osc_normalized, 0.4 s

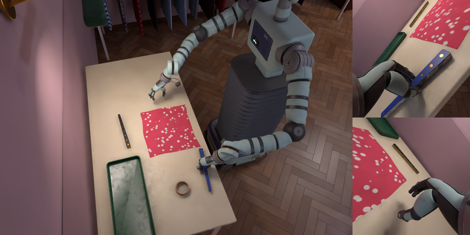R 639 -31 69, 0 0 -100, 99 13 0, 50, tips 13 8 105, 18 71 106, 3 70 105. L 519 436 13, 1 0 -100, -99 13 -1, 15, tips 13 -23 105, 18 -51 106, 4 -51 106. Base. Camera 791 884 1133, -16 -56 -81, -96 27 0

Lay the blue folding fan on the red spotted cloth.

[0.000, 0.000, 0.000, 0.000, 0.000, 0.000, -0.25, 0.000, 0.000, 0.000, 0.000, 0.000, 0.000, 0.000, 0.000, 0.000, -0.001, -0.004, 0.130, 0.000, 0.000, 0.000, 0.99, 0.013, -0.092, -0.038, -0.006, 0.058, -0.023, 0.000, 0.009, -0.010, 0.000, 0.000, 0.000]
